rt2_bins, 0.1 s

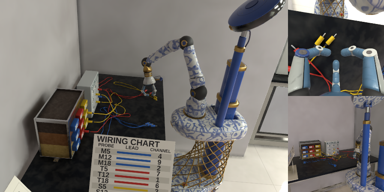R 339 -194 39, -17 32 -93, 61 78 15, 30, tips 0 -23 133, 20 11 132, -20 12 133. Base. Camera 710 1411 990, -17 -85 -50, -99 15 7

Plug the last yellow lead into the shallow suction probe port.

0 124 128 127 116 124 112 201 128 128 128 128 128 128 128 128 128 128 128 128
